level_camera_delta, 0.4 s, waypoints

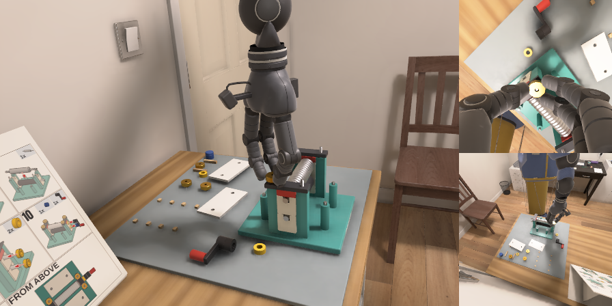R 53 282 584, 1 100 0, -38 0 93, 16, tips 0 -21 176, 15 18 178, -15 18 178. Camera 429, -3 38 92, 100 8 0

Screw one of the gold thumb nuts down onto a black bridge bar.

R499500500501594500484t500512495i500491497m500492497
